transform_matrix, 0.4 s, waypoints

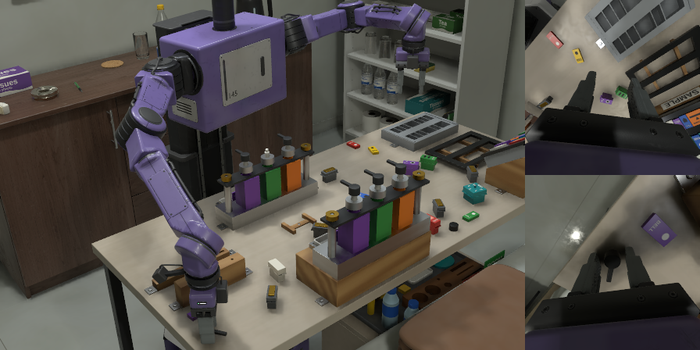R 558 -570 16, 0 0 -100, -69 72 0, 40. L 399 421 201, 0 0 -100, 84 54 0, 50. Base. Camera 1383 -1218 926, -62 62 -47, 72 69 -5
right matrix: -0.724 -0.690 0.001 0.558 -0.690 0.724 -0.001 -0.570 0.000 -0.001 -1.000 0.016; gripper: 0.040
left matrix: -0.544 0.839 -0.001 0.399 0.839 0.544 0.002 0.421 0.003 0.001 -1.000 0.201; gripper: 0.050
base: 0.000 0.000 0.000

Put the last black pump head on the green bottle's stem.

right matrix: -0.724 -0.690 0.001 0.558 -0.690 0.724 -0.001 -0.571 0.000 -0.001 -1.000 0.016; gripper: 0.000
left matrix: -0.544 0.839 -0.001 0.399 0.839 0.544 0.003 0.421 0.003 0.000 -1.000 0.201
